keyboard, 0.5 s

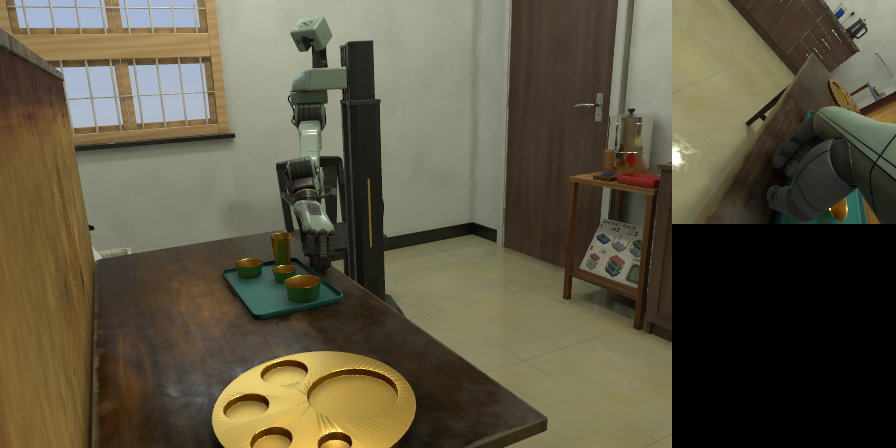R -73 443 1284, -16 99 -7, 41 0 -91, 24, tips 20 35 148, 31 77 150, 8 78 150, -13 48 79. Base. Camera 1185, -1 25 97, 100 5 0

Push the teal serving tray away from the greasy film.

> a31 f1 s14
